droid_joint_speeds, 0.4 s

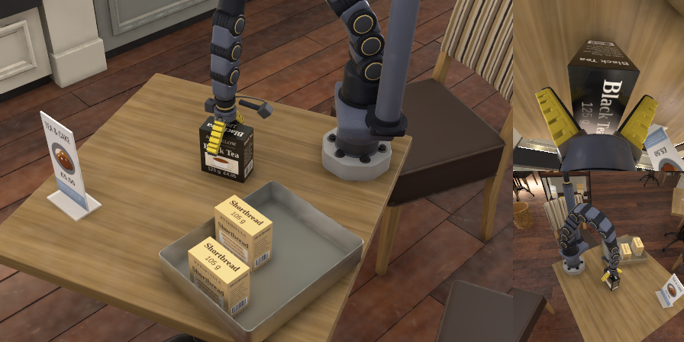R joints -12 12 9 33 -58 6 -100, 305 57 844, 0 0 -100, 38 92 0, 88. Camera 194 1267 1776, 3 -76 -65, -100 -4 1

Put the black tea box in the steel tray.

[0.00, 0.00, -0.01, 0.00, 0.00, 0.00, 0.01, 0.53]
